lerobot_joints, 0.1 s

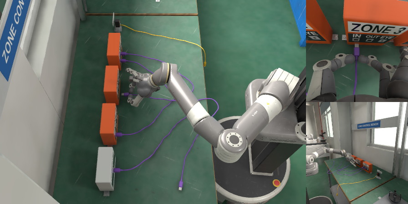R joints -59 85 -91 116 97 78 -1, 717 -13 904, 63 -5 -77, 3 -100 9, 8, tips 0 -18 158, 30 121 159, 0 14 161, -30 122 158. Torso joints 704. Camera 547 765 2192, 4 -50 -87, -100 -8 1
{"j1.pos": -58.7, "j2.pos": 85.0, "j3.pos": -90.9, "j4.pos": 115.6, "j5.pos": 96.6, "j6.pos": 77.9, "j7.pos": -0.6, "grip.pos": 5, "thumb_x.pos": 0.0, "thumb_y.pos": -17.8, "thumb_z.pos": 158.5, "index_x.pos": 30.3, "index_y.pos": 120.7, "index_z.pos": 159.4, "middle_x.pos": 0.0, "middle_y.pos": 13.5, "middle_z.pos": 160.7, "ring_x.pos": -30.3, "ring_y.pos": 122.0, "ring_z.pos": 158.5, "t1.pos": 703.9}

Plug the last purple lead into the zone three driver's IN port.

{"j1.pos": -58.1, "j2.pos": 84.8, "j3.pos": -90.2, "j4.pos": 115.8, "j5.pos": 98.2, "j6.pos": 78.5, "j7.pos": -2.1, "grip.pos": 0, "thumb_x.pos": 0.0, "thumb_y.pos": -8.9, "thumb_z.pos": 152.8, "index_x.pos": 30.3, "index_y.pos": 120.3, "index_z.pos": 159.6, "middle_x.pos": 0.0, "middle_y.pos": 0.4, "middle_z.pos": 153.5, "ring_x.pos": -30.3, "ring_y.pos": 122.5, "ring_z.pos": 158.0, "t1.pos": 703.9}
